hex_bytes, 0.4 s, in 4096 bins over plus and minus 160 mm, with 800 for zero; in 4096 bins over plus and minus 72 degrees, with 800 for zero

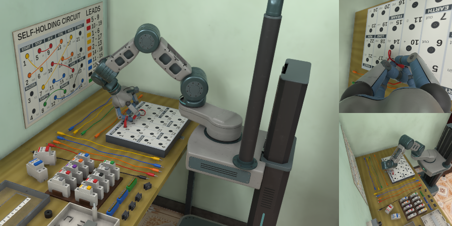R -101 826 1541, 56 79 26, -71 62 -34, 0, tips 0 28 121, 11 0 156, 0 42 157, -10 0 157. Base. Camera 870, 3 47 88, 100 -6 0

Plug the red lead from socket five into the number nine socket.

80184E7CF8107FD803FF6800800800800800800800800800800800800800800800
